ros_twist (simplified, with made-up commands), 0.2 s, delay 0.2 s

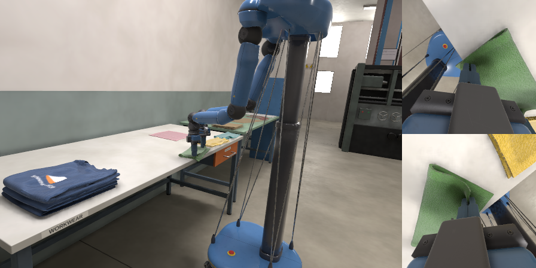R 444 -94 828, -9 0 -100, -62 -78 5, 5. L 393 122 828, -9 0 -100, 76 -65 -7, 3. Base. Camera -317 1426 1266, 45 -87 -20, -88 -47 7

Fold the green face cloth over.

right_twist: {linear: {x: 0.000, y: 0.000, z: 0.000}, angular: {x: 0.00, y: 0.00, z: 0.00}}
right_gripper: {position: 0.016}
left_twist: {linear: {x: 0.001, y: -0.001, z: 0.000}, angular: {x: -0.01, y: 0.00, z: 0.00}}
left_gripper: {position: 0.021}
cmd_vel: {linear: {x: 0.000, y: 0.000}, angular: {z: 0.00}}
